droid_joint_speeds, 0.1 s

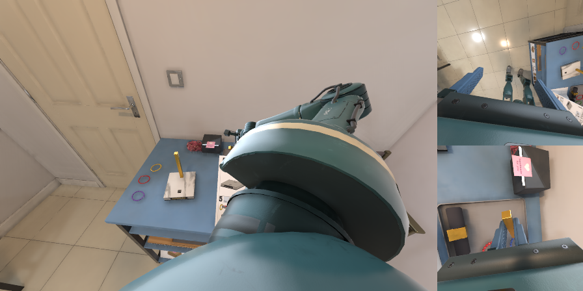R joints 75 106 -114 100 -122 26 -17, 307 -631 128, 45 -26 -85, 45 -76 47, 15. L joints 110 32 -80 68 99 -115 40, 527 218 501, 0 0 -100, 0 -100 0, 110. Torso joints 486. Base. Head -59 40. Camera 73 -73 644, 39 -66 -64, -86 -51 0

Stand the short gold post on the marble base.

[0.21, 0.02, 0.00, 0.13, -0.12, 0.24, 0.78, 1.00, 0.00, -0.01, 0.00, -0.01, 0.00, 0.00, 0.00, 0.00, 0.000, 0.000, 0.000, 0.00, 0.00, 0.00]
